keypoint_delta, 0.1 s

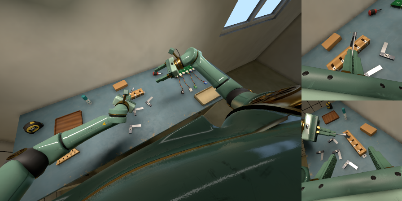R 40 430 459, -83 55 -5, -6 -1 100, 80. L -137 513 361, 3 52 86, 85 43 -29, 1. Camera 655, 0 84 54, 100 0 0

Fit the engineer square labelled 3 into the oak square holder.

R500500500 L509504504479500502485506496
